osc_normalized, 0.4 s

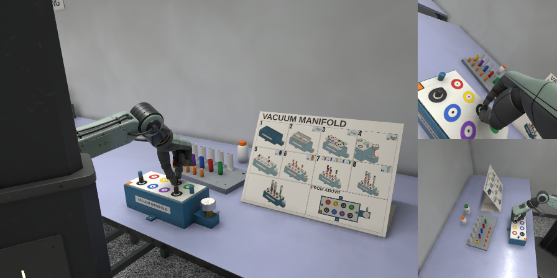R 251 -380 109, 4 -8 -100, 68 -73 8, 4, tips 21 39 148, 22 71 150, 8 54 76, -13 52 67. Base. Camera -722 -107 545, 88 -35 -31, -39 -92 -6

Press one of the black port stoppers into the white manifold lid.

[0.000, 0.000, 0.093, 0.000, 0.000, 0.000, 0.77, -0.007, -0.022, 0.000, -0.007, 0.032, 0.000, 0.000, -0.008, 0.059, 0.000, -0.014, 0.056, 0.000, 0.000, 0.000]
